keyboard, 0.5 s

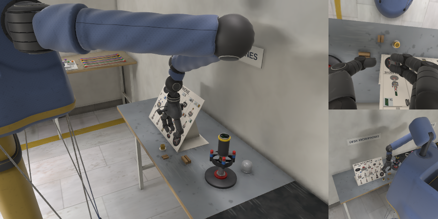R 23 672 1071, -3 100 4, -43 -5 90, 31, tips 0 -28 158, 15 26 160, -15 26 160. Base. Camera 797, -1 45 89, 100 3 0

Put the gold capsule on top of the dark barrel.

> a42 f54 w37 i2 q20 j1 x1
